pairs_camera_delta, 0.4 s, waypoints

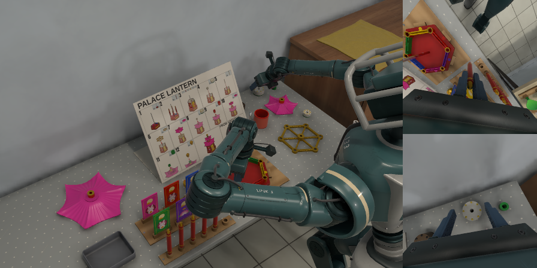R 250 -210 1897, -30 25 92, 88 -31 37, 66. L 112 141 1352, -2 74 68, -28 64 -71, 13. Base. Camera 1175, 2 -73 -68

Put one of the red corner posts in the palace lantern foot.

R: position x=+0 y=+0 z=+0 | L: position x=+88 y=-88 z=+78 rotation rx=+0.3 ry=+0.1 rz=+0.0 grip=-12
